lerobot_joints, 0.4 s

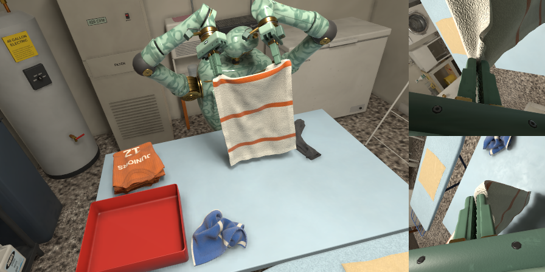R joints 162 38 -81 104 -127 129 73, 481 -163 1235, 71 -2 -70, -56 -63 -54, 3. L joints 154 19 -72 96 143 -136 1, 487 55 1232, 71 -2 -70, -55 60 -58, 5. Torso joints 153. Base. Camera 1290 -337 1584, -80 9 -60, 21 97 -12
{"right_j1.pos": 162.2, "right_j2.pos": 37.5, "right_j3.pos": -81.4, "right_j4.pos": 104.4, "right_j5.pos": -126.6, "right_j6.pos": 129.0, "right_j7.pos": 73.1, "right_grip.pos": 3, "left_j1.pos": 153.6, "left_j2.pos": 19.3, "left_j3.pos": -71.6, "left_j4.pos": 96.1, "left_j5.pos": 143.3, "left_j6.pos": -136.4, "left_j7.pos": 1.5, "left_grip.pos": 4, "t1.pos": 152.8, "forward.pos": 0.0, "left.pos": 0.0, "turn_left.pos": 0.0}

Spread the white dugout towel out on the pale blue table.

{"right_j1.pos": 162.2, "right_j2.pos": 37.6, "right_j3.pos": -81.3, "right_j4.pos": 104.5, "right_j5.pos": -126.6, "right_j6.pos": 128.9, "right_j7.pos": 73.2, "right_grip.pos": 1, "left_j1.pos": 153.5, "left_j2.pos": 19.4, "left_j3.pos": -71.5, "left_j4.pos": 96.3, "left_j5.pos": 143.1, "left_j6.pos": -136.4, "left_j7.pos": 1.5, "left_grip.pos": 0, "t1.pos": 152.8, "forward.pos": -0.1, "left.pos": -0.2, "turn_left.pos": 0.0}
